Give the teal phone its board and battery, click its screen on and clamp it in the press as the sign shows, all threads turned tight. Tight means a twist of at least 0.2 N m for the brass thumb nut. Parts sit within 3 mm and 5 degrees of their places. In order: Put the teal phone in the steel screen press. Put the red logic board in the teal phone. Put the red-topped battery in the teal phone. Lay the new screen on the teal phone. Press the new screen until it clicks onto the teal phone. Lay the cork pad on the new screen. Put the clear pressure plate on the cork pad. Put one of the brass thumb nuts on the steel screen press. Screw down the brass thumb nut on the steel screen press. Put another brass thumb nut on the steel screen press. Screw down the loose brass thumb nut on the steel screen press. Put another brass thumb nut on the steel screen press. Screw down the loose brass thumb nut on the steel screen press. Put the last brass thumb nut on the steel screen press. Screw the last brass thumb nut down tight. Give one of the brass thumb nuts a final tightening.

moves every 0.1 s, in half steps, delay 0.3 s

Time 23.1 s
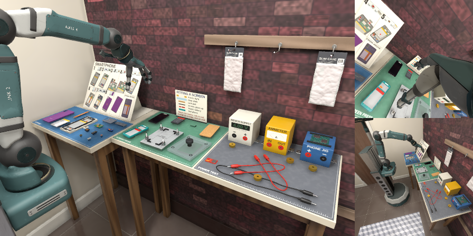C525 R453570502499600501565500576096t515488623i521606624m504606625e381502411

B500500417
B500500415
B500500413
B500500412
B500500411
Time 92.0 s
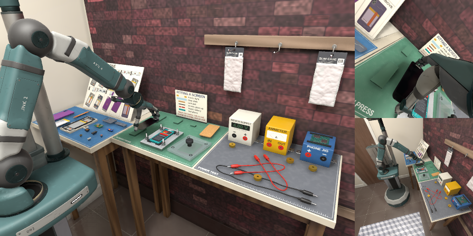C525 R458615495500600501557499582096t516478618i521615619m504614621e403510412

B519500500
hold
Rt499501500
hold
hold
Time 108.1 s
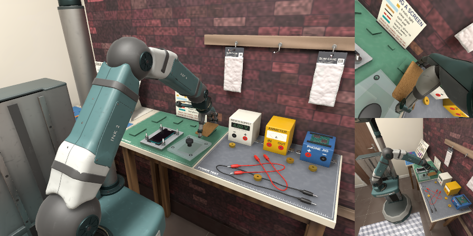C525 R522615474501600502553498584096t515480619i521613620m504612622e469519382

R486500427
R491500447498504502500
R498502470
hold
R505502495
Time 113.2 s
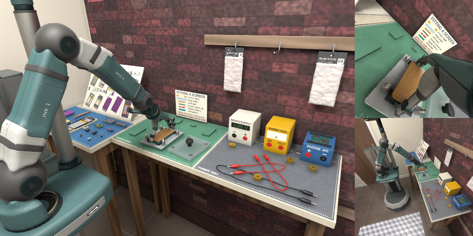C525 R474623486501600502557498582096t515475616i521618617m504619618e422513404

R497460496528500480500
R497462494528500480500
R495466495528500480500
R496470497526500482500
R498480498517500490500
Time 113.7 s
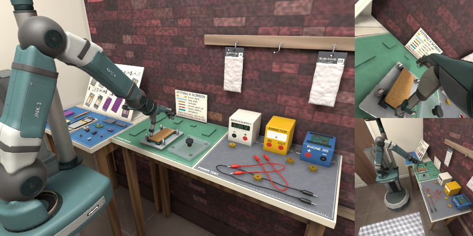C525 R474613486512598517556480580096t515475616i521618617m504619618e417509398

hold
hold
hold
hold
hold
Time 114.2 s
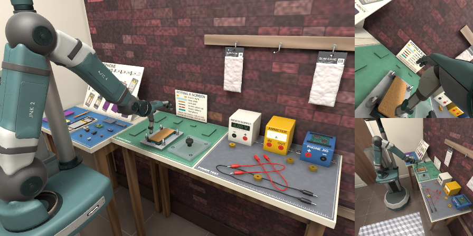C525 R474607486523591533552460575096t515475616i521618617m504619618e415507394

R498500502
hold
R498500500
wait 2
B501500500
B509500500
B523500500
B539500500
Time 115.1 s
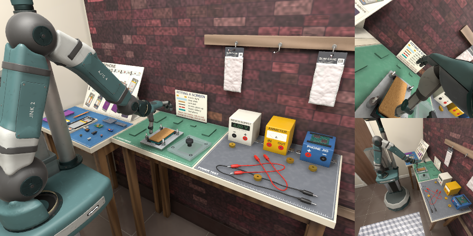C525 R473607486523592533552460575096t515475616i521618617m504619618e415507394

B547500500
B545500500
B535500500
B518500501
hold
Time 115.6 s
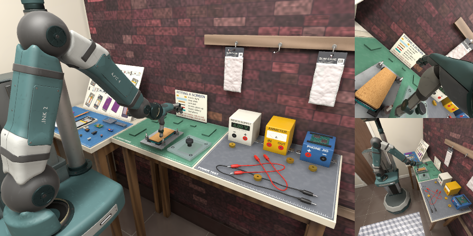C525 R487607476522592533552460575096t515475616i521618617m504619618e426507386

hold
hold
hold
hold
hold
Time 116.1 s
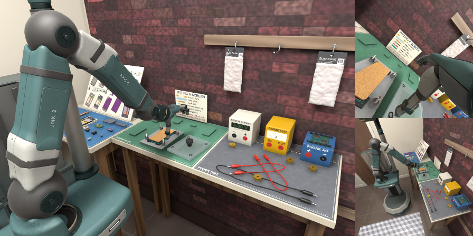C525 R492607473522592533552460575096t515475616i521618617m504619618e433507381

hold
R511504490491504507500t500506504i500492506m500490506
R524508483480506515500t500512507i500490507m500488507
R531510478476508517500i500487507m500488506
R531512478476508517500t500508504i500484504m500488503
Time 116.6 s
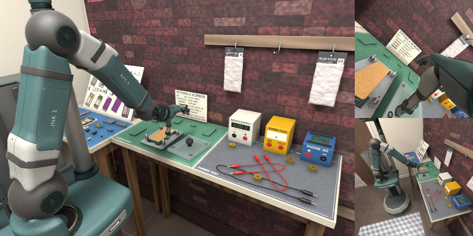C525 R492607472521593531553462576096t515476617i521616618m504617619e433507381

R531512478476508517500t500514503i500486502m500489501
R531510478476508517500i500489500m500488500
R529510478478506517500t500510501i500489500m500488500
R526508480482506515500t500511500i500488500m500488500
R517506488489504510500t500510500i500488500m500488500
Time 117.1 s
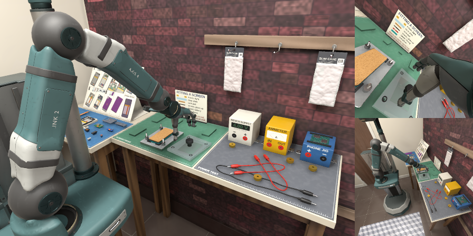C525 R499610466508599511562486577088t515494624i521595625m504598625e436508381

Rt500510500i500495500m500489500
Rt500510500i500496500m500495500
Rt500499500i500498500m501500500
Rt500500499i500495500m500499500
Rt500503500i500499500m500498500
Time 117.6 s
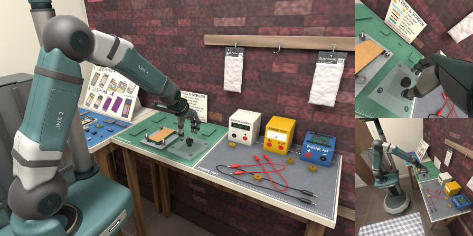C525 R503612463500600500565500576056t515509625i521581625m504580625e440510383

hold
R500502500t500502500i500499500
R500516502t500506499i500496499m500497499
R500530502t500502500i500501500m500499500
R502532502i500502500m500501500
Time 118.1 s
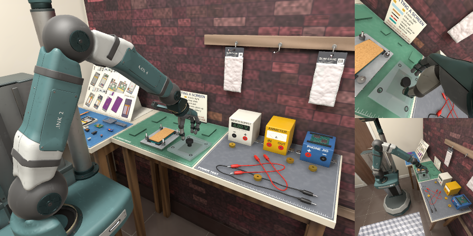C525 R503612463500600501565500576049t515514625i521578625m504578625e440510383

R500526502t500499500
R500518500m500501500
R500510500
hold
hold
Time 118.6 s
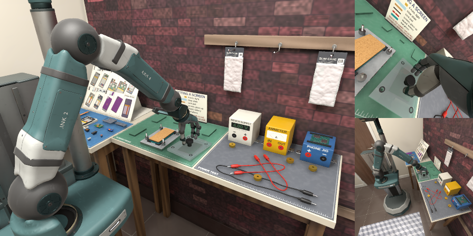C525 R503619463500600500565500576047t515516624i521578625m504578625e442512386

R500500500t500505500i500495500m500495500
hold
Rt500505500i500495500m500495500
Rt500504500i500495500m500495500
Rt500504500i500496500m500495500
Rt500504500i500495500m500495500
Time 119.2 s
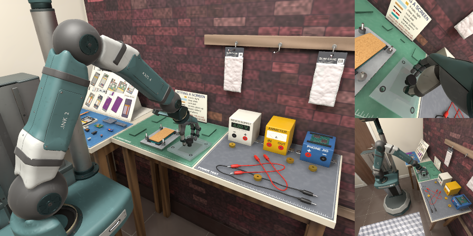C525 R503619463500600501565500576040t515519624i521574625m504574625e443512386

Rt500504500i500495500m500495500
Rt500504500i500495500m500495500
Rt500499500i500499500m500499500
Rt500508498i500496499m500498499
Rt501518495i499490497m500496498
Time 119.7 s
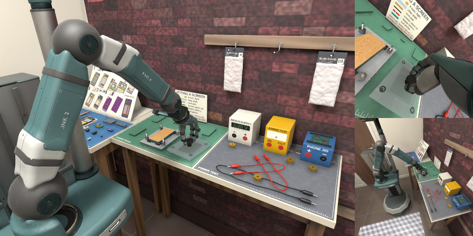C525 R503619463500600501565500576027t515525624i521567625m504567625e443512386

Rt502524492i499486495m500493497
Rt502519494i499489496m500494497
Rt501515496i500490497m501494498
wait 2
R500492500m500494498
R500482500
R500474500t501517496m500493498
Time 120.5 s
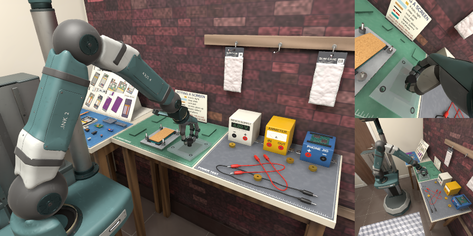C525 R503619463500600501565500576023t515527624i522565625m504566625e443512386

R498468500t501515496m500494498
R493454505t502518495i499489497m500493498
R481446513500496500500t502520494i499487496m500492497
R463458525500490500500t502522493i499486496
R448480537500488500500m501492497
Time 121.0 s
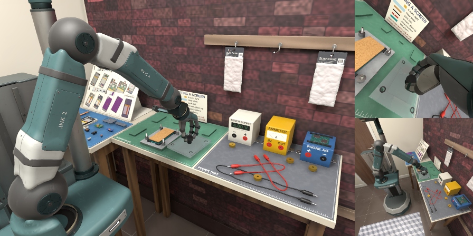C525 R503615464500600501565500576023t515527624i522565625m504566625e441511385

R447492539500488502500
R456496530500490500500
R474498518500494500500
hold
hold
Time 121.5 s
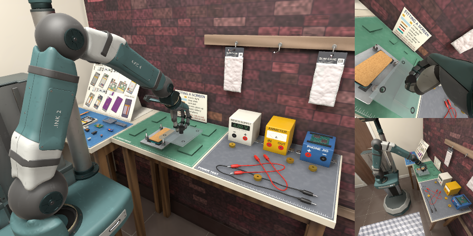C525 R494607470499600501559500580023t515527624i522565625m504566625e436509383

hold
hold
hold
B495500500
B483500500
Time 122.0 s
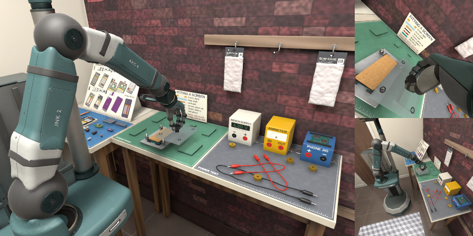C525 R491607472499600501557500582023t515527624i522565625m504566625e435509384

B467500500
B456500500
B454500500
B463500500
B479500500
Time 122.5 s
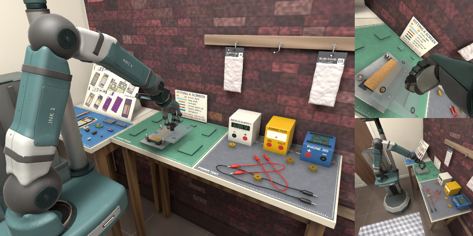C525 R483607478499600501557500582023t515527624i522565625m504566625e430509388

hold
hold
hold
hold
hold
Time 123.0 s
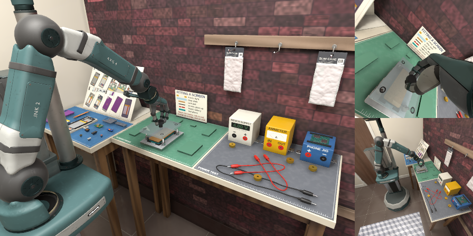C525 R473607485499600501557500582023t515527624i522565625m504566625e418509396

hold
R500510502
R503520504500502502500
R503524504
R502522502
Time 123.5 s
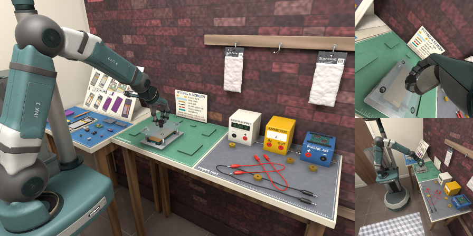C525 R473608485499600501557500582023t515527624i522565625m504566625e418509397

R500522500
R500520500
R500512498
hold
hold
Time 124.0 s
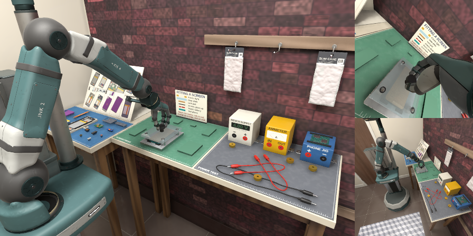C525 R473613486498600501558500581023t515527624i522565625m504566625e420510400

hold
R500500500t502512497i499493498m500496499
Rt500501500i500499500m500499500
Rt500498500i500502500m500502500
Rt500496500i500504500m500504500
Rt500490500i500511500m500511500
Rt500487500i500514500m500513500
Rt500491500i499510500
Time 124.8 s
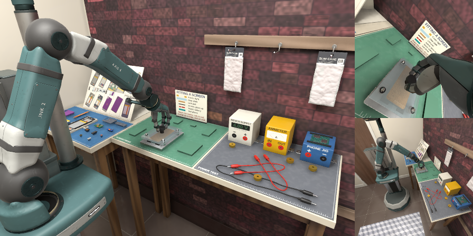C525 R473614486499600501558500581027t515525624i522567625m504567625e420511400

Rt500497500m500504500
hold
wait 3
R500488500
R500468500502500500500
R498458498507500495500
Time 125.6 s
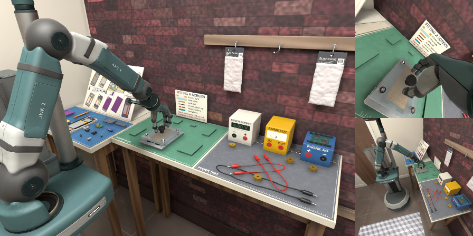C525 R473615486499600501558500581052t515514624i521580625m504580625e420511400

R497462496519500487500
R497470496526500482500
R497476494530500480500
R495482495530500480500
R495484495530500480500
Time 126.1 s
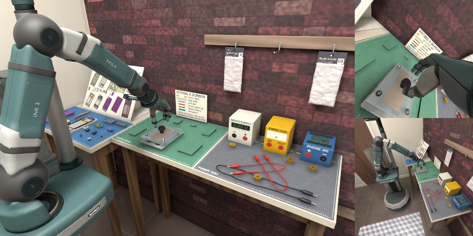C525 R473607486504599510558490581051t515514624i521580625m504580625e417508396

R497488496524500483500
hold
R500498500
hold
hold
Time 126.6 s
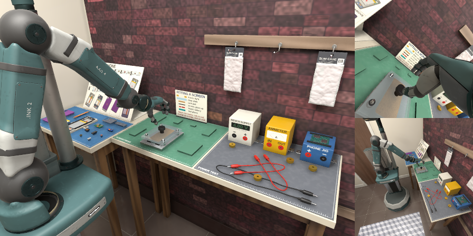C525 R473602485520592533554461575051t515514624i521580625m504580625e414506390

Rt500499500i500501500
Rt500494501i501508501m500504500
Rt500485501i502515501m501513501
Rt500479499i502521499m502520500
Rt500481498i502514499m502520500
Ri501510498m502513499
hold
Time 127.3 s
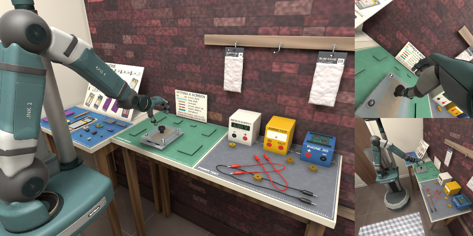C525 R473602486520592533554461575065t515507625i522589627m504586626e413506390

hold
Rm500501500
hold
hold
hold
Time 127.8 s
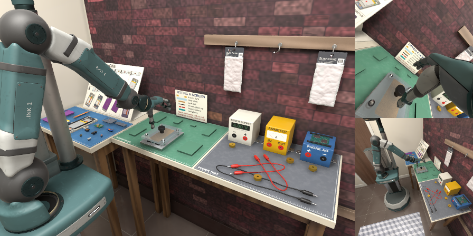C525 R473602486520592533554461575096t515488623i524606624m507606625e413506390

R523502479500506500500t500506501i500495501m500496499
R550506455500514498500t500517502i500485502m500488500
R572508436500518498500t500516501i500486501m500488500
R581508429498522498500t500513500i500489500m500487500
R587506424498522498500t500511500i500491500m500488500
R588506422498524498500t500514500i500490500m500488500
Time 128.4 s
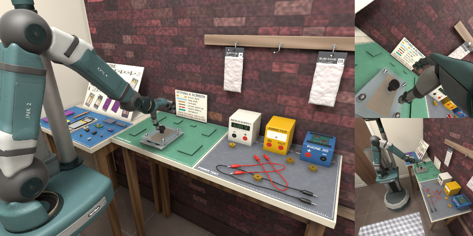C525 R482603478524592531559461571078t515502625i524593626m507596625e415506389

R590504419500524498500t500507500i500490500m500488500
R590502419500524498500t500504500i500490500m500489500
R590502419500524498500t500502500i500495500m500495500
R590502419500524498500t500503500i500496500m500497500
R590502419500522498500t500503500
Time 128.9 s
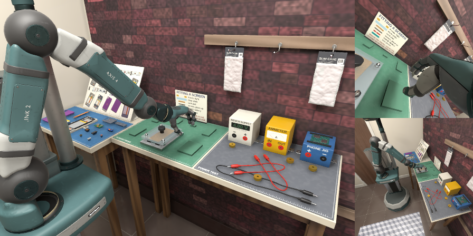C525 R504604459530592525572461557047t515516625i524578626m507577625e421506386

R590500419498522500500t500504499i500496499m500497499
R590502419497522504500t500501500i500500499m500499500
R590504419495522509500i500501500
R592506421492520513500
R592508421490520519500
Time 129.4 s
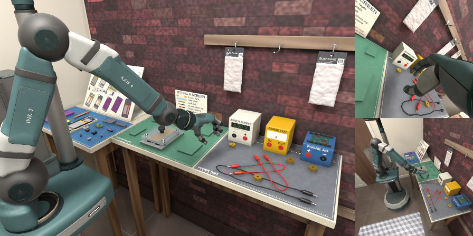C525 R525605441534592519582462543038t515520624i524573625m507573625e427508384

R592510421489520526500
R591514423490518530500
R580524431490514530500
R563534445491512525500
R538544467494506519500
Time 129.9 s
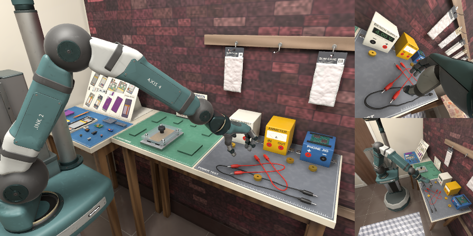C525 R550608419516599505594483529040t515519624i524574626m507574625e444516382

R516546486496502513500
R503532494
R499512496500500502500
hold
hold
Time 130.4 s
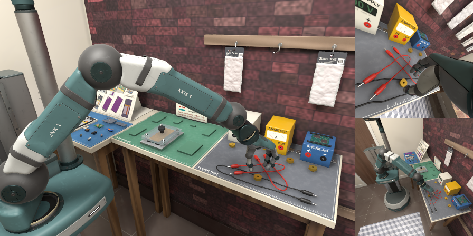C525 R559618411500600500597500524040t515519624i524574626m507574625e455525382

R501514504
R499530506
R499534506
R498526502
R500522500
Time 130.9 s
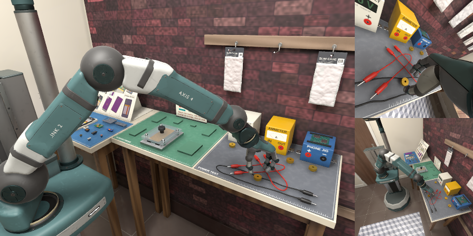C525 R559621412500600500597500524040t515519624i524574626m507574625e457526383

R500520500
R500512500
hold
R500500500
Rt500512500i500487500m500488500
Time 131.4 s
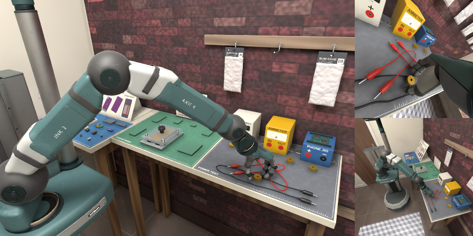C525 R559627412500600500597500524040t515519624i524574626m507574625e458528383

hold
Rt500509500i500494500m500492500
Rt500504499i500498499m500498499
Rt501508497i500497498m500497498
Rt501510497i499495499m499496498
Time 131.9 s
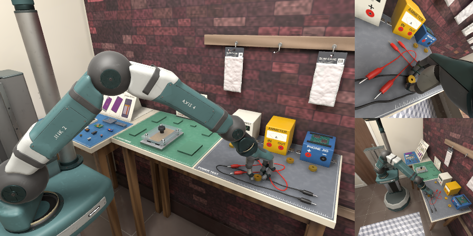C525 R559627412500600500597500524021t515528625i524564626m507564626e459528383

Ri499496499m499495498
Rt500509498m500494498
Ri499495499
Rt500506499i500497499m500496499
hold
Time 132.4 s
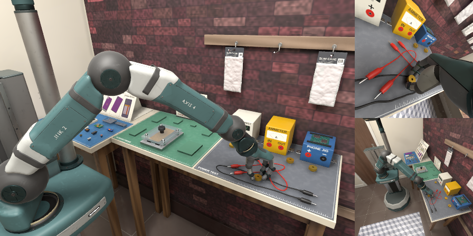C525 R559627412500600500597500524019t516530624i524563625m506564625e459528383

R500484500
R500454500
R496428501500498498500
R490416503499498496500
R472424516503496490500
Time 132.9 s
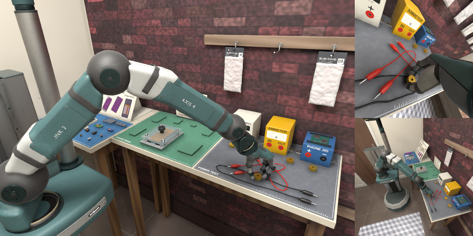C525 R559625412500600500597500524019t515529624i524563625m506564625e458528383

R444440536505492479500
R422462549508488473500
R412482554510486468500
R409494559510484470500
R405498561511484474500t500509497
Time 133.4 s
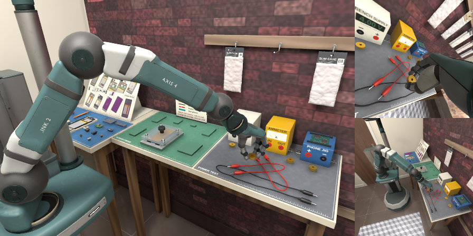C525 R551607417511599503595489529019t515529624i524563625m506564625e446518382

R404498563510482481500t500510497i499497499m500495498
R404498563506482487500i499496499
R407498563505480493500
R411498562504480497500
R415500562500480500500
